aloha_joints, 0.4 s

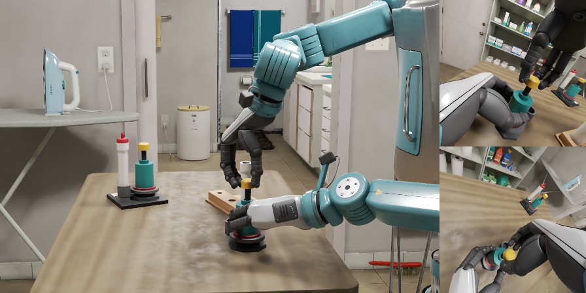R joints 81 -15 -90 70 52 -105 128, 449 110 843, -15 15 -98, 69 -69 -21, 35, tips 15 22 124, 22 71 125, 4 72 125. L joints -4 30 -31 113 -27 -23 122, 445 116 769, 45 -77 -45, -87 -50 -1, 33, tips 22 -20 124, 21 -68 125, 5 -69 124. Torso joints 264. Base. Camera 417 1245 1136, 7 -98 -20, -100 -7 0
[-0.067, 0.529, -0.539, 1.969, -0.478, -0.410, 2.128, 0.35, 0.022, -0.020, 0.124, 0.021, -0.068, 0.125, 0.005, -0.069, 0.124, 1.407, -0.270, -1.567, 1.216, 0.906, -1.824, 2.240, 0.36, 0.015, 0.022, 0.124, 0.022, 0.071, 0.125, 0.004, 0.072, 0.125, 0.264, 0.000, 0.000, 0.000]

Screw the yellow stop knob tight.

[-0.065, 0.524, -0.543, 1.953, -0.480, -0.410, 2.125, 0.19, 0.018, -0.045, 0.117, 0.020, -0.054, 0.121, 0.005, -0.062, 0.123, 1.429, -0.241, -1.617, 1.299, 0.869, -1.768, 2.096, 0.35, 0.015, 0.022, 0.124, 0.022, 0.071, 0.125, 0.004, 0.072, 0.125, 0.263, 0.000, 0.000, 0.000]
